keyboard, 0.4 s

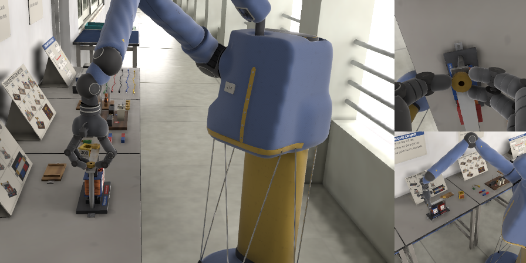R -309 622 1415, 0 100 0, -99 0 14, 22, tips 0 -23 159, 15 21 160, -15 22 160. Base. Camera 780, 1 33 95, 100 -4 0

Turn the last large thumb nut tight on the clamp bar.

> a1 f1 e47 x19 thumb 0 5 -2 index 0 -6 -2 middle 0 -6 -2
